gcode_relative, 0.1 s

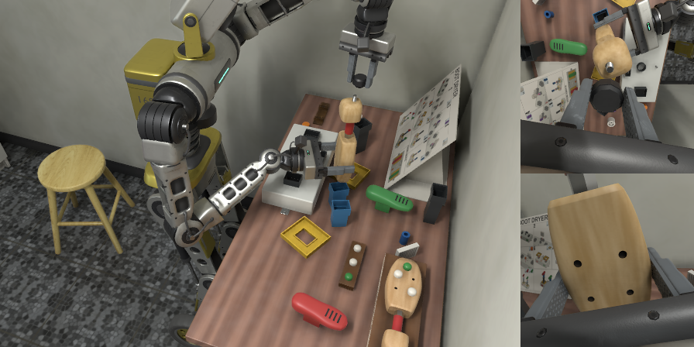R 447 19 205, 94 34 0, 34 -94 1, 83. L 447 35 443, -1 -1 -100, -96 28 1, 35. Base. Camera 479 -916 1037, -20 68 -70, 96 28 -1

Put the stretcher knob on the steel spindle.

T1 G91 G1 X0.0 Y0.0 Z0.0 A0.0 B0.0 C0.0 S73.1
T2 G91 G1 X-3.1 Y-9.3 Z-2.3 A0.0 B0.0 C0.0 S0.0
